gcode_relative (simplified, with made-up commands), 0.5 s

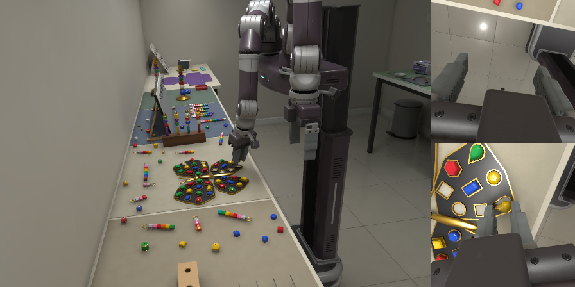R 260 128 44, 11 -25 -96, -90 -44 1, 23. L 161 492 240, 0 0 -100, 0 -100 0, 94. Base. Camera 470 1239 599, -10 -91 -40, -99 14 -6

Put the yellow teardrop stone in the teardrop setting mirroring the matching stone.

T1 G91 G1 X-0.2 Y0.7 Z-4.3 A0.0 B0.0 C0.0 S20.1
T2 G91 G1 X-0.1 Y-0.5 Z0.2
